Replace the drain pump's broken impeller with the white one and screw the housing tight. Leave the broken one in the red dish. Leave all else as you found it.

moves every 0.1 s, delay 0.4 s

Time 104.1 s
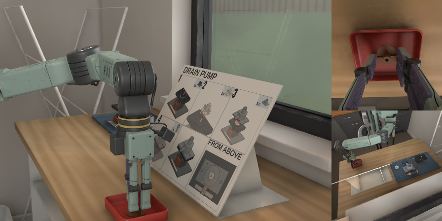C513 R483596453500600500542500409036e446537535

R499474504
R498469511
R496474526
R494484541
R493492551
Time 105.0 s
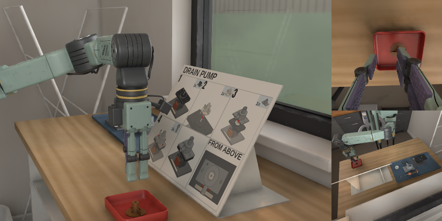C513 R482583462500600500541500409036e444530544

R491495556
R491495556
R491495556
R492495556
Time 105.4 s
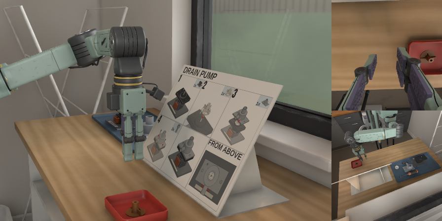C513 R478580486501600500542499409036e440528568

R492496556e473505541
R493497555
R494499556
R497502555
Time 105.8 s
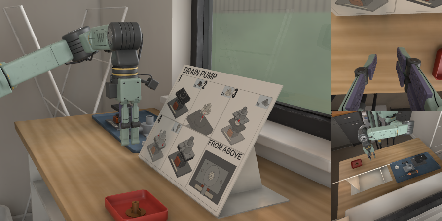C513 R474578506501600499542499409036e430526588

R499505556
R502507554
R505508552
R512510547
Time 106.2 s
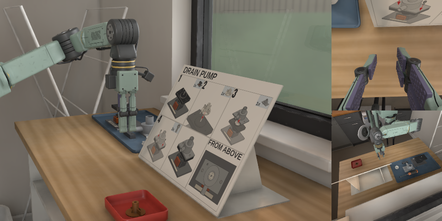C513 R470577532500600499541499409036e417528605

R520511539
R528511531
R530510522
R524507514e513508494
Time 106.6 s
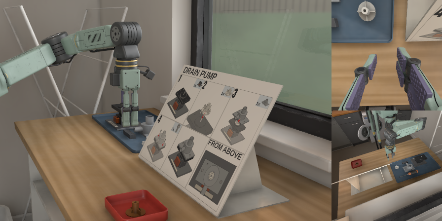C513 R471579555500600499542499409036e405532616

R516505509
R508502503
hold
hold
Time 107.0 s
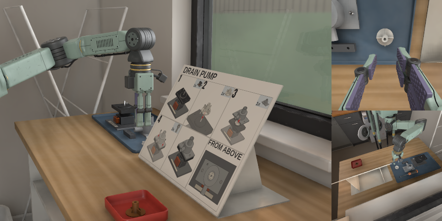C513 R481584569499600499541500409036e405536617

hold
hold
hold
R500505501500500500497
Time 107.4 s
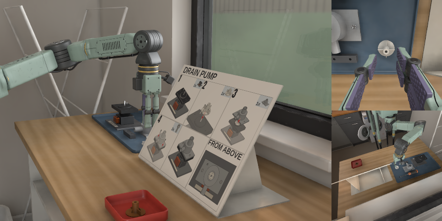C513 R485585572500600500541500409036e408538616

R500511501
R500518501
R500521501
R499520501
R500514500
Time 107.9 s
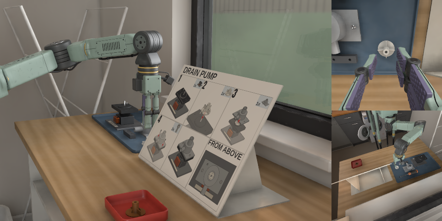C513 R485586572500600500542500409033e408538616

R500509500
R500505500
R500503500
hold
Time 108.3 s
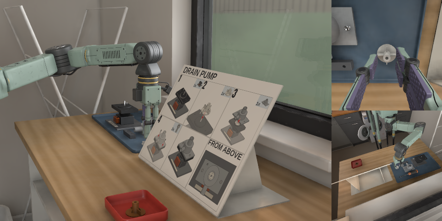C513 R485593572500600500542500409033e407542617

hold
R500500500500500500467
hold
hold
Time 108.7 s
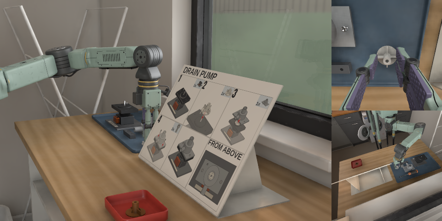C513 R485596572500600500542500409033e407543618

hold
hold
hold
hold
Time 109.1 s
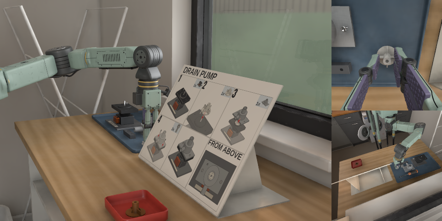C513 R485596572500600500542500409022e407543618

hold
R500498500
R500491500
R499480501
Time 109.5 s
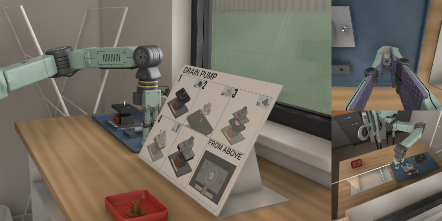C513 R485596572500600500542500409013e407543618

R498466505
R496456511
R493455519
R489463527
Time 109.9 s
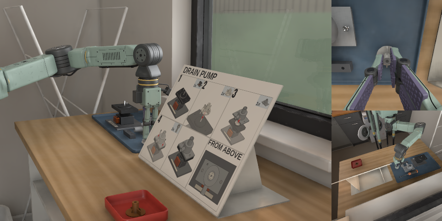C513 R485594572500600500542500409012e407543617

R485477537
R482487545
R480492551e470503516
R480495552e468497513
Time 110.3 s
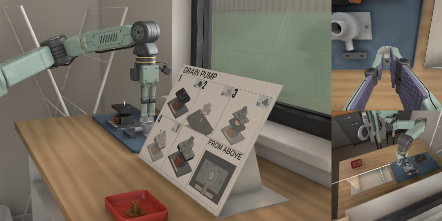C513 R482576578500600500542500409012e404534617

R480496551e467489509
R480495549
R480497549
R483499545
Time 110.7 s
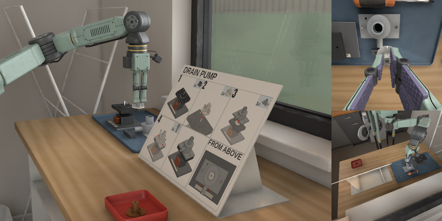C513 R474571597500600499542499409012e393533623

R484501541
R486502535
R489502527
R494501517
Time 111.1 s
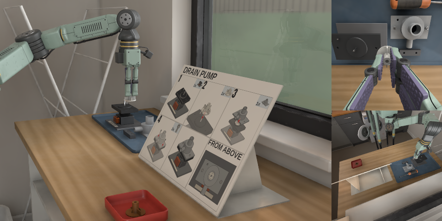C513 R467569615500600499541499409012e380531626

R497500508
hold
hold
hold
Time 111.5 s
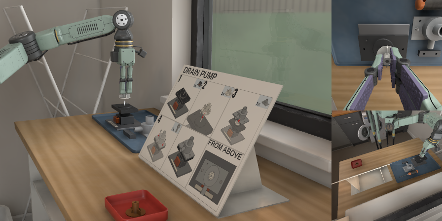C513 R460570631500600500542500409012e373532628

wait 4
R501504499
R501508500
R501511500499500500500
R501511500
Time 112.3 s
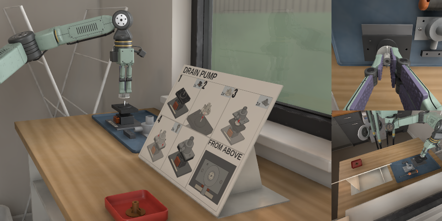C513 R460570633500600500542500409012e373532628

R500511500
R500510500
R500509500
R500507500
